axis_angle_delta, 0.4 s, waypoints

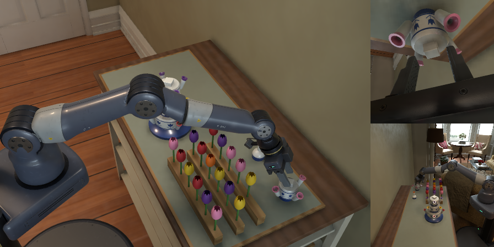R 550 -595 108, 18 -47 -87, 93 36 1, 45. Base. Camera -223 -837 1075, 54 47 -70, 65 -76 0

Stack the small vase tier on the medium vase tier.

position: 0.2 -0.8 -1.5; rotation: -0.84 -0.53 0.11 0.2
base: 0.0 0.0 0.0
